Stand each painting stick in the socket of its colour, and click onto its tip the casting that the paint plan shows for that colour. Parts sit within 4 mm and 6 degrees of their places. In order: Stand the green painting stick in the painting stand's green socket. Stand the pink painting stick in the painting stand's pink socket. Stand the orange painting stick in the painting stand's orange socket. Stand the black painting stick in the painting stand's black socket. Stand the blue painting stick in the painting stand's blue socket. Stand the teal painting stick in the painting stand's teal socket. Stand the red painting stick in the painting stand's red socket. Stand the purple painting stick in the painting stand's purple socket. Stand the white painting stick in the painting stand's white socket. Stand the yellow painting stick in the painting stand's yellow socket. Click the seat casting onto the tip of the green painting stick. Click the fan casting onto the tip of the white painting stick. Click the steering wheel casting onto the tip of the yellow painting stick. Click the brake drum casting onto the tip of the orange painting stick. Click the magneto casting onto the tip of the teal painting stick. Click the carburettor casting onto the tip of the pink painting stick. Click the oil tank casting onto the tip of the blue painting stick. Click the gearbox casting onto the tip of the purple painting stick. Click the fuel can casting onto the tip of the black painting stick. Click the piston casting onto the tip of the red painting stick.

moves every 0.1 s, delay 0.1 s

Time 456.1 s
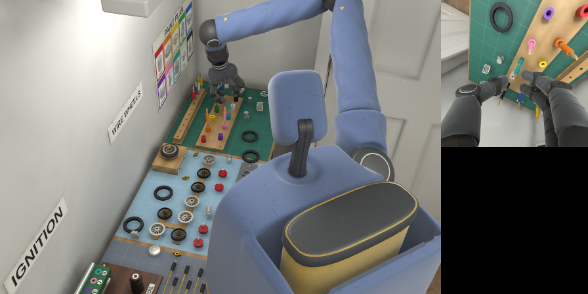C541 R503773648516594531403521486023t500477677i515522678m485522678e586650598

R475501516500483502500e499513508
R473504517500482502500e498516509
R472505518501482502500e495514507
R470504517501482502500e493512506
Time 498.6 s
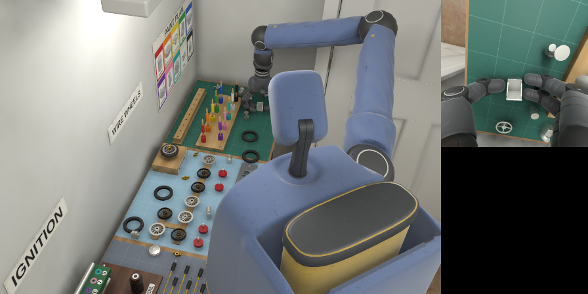C541 R540813668500600500400500508033t500472659i515527660m485527660e624688609

R499500499500499500500t500505500i500495500m500495500
R499501499t500508500
Rt500505500
Rt500503500i500496500m500496500
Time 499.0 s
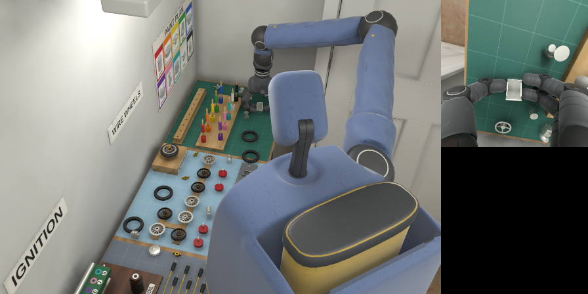C541 R540813668500600500400500508024t500477658i515523660m485523660e624688609

Rt500500498i500498499m500498499
Rt500509494i500491496m500491496
Rt500517490i500486493m500486493
Rt500519490i500484493m500484493
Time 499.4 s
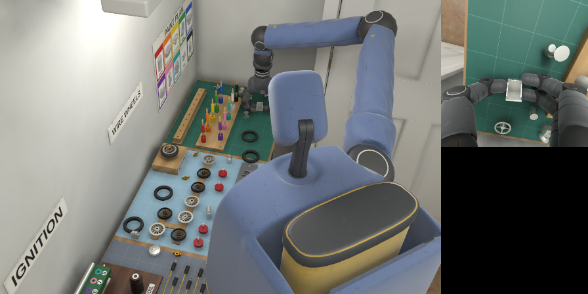C541 R540813668500600500400500507020t500478657i515521658m485520658e624688609

Rt500519490i500483493m500484493
Rt500519490
R501493499i500482492m500483493
R501482499t500519489
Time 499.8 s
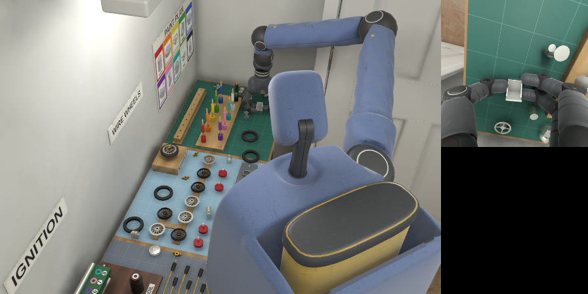C541 R540812668500600500400500508020t500478658i515520659m485520659e624688609

R499469498
R498460498t500518490i500484492m500485493
R495455498t500517491i500485493m500486493e496480495
R489453497t500516491e490478496
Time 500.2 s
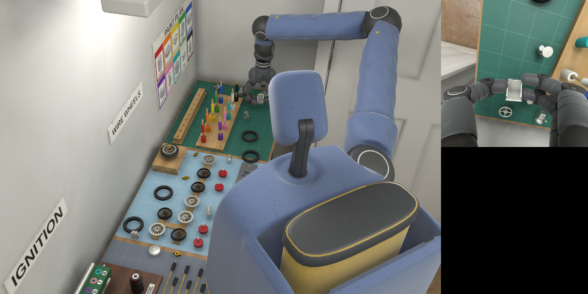C541 R539797668500600500400500508020t500478658i515520660m485520659e625680607

R478456496500501500500i500486493m500487493e482480498
R469462495500503499500
R461471494500504499500t500515492m500487494
R456479492500504500500
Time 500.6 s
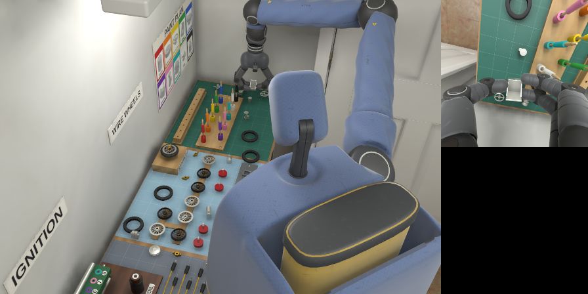C541 R525780666500600500401500512020t500478658i515520660m485520659e616672606

R453485491500504500500e461495505
R452488492500504500500e455487502
R452488492500504500500e454484499
R454488492500503500500e457490499
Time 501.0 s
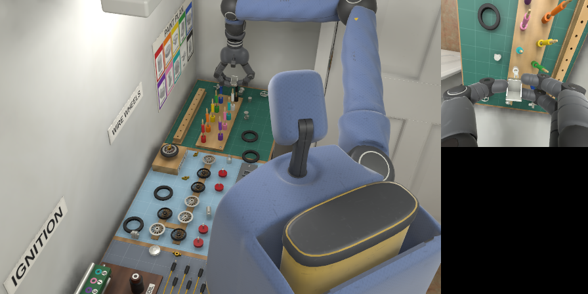C541 R504776662501600500402501518020t500478658i515520660m485520659e598666606

R462494492500503500500e466500501
R473503495e477507503
R485510497500501501500e487510504
R494511498
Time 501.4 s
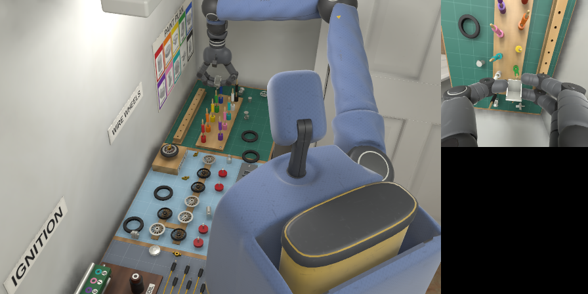C541 R494777661500600500402501520020t500478658i515520660m485520659e587667607

R499507498
R501504498
R500502498501500500500
hold
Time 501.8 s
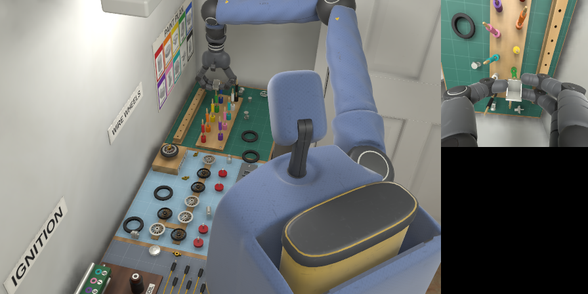C541 R494780661500600500402500520020t500478658i515520660m485520659e587668607

hold
hold
R501500498
R501502498
R500503498
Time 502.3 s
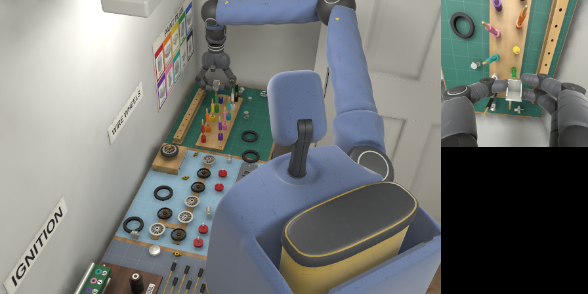C541 R494781660500600500402500520020t500478658i515520660m485520659e587669608

R499503498
R500504498
R500504499
hold
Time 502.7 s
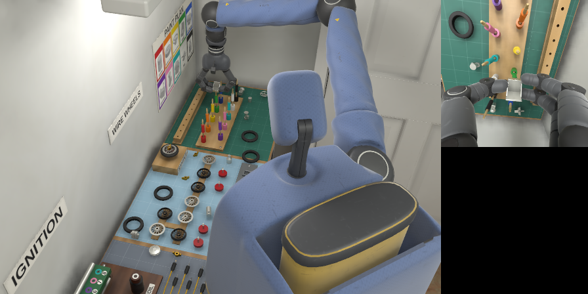C541 R494782660500600501402500520020t500478657i515520659m485520659e587670608

hold
R500498499
R500493498
R500493498t500516492i500485493m500486493
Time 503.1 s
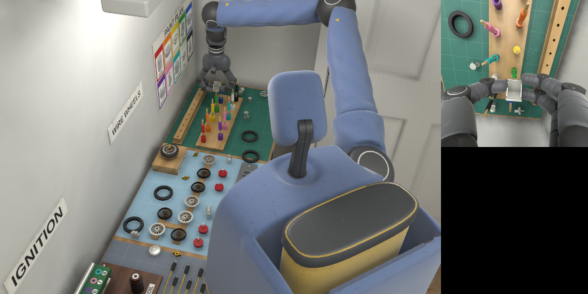C541 R494782661500600500402500520020t500478658i515520659m485520659e587669608

R500494498
hold
hold
R498500498t500515493i500486493m500487494
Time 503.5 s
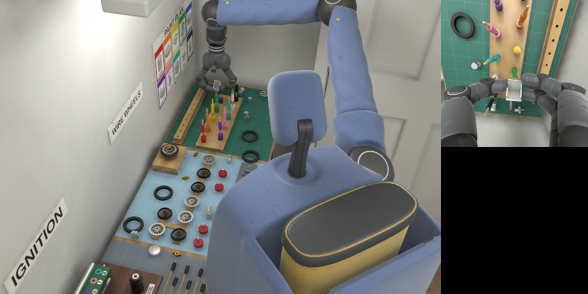C541 R494781660500600500402500520020t500478658i515520660m485520659e588669608

R498501498
R499502499
R499502499
R500503498
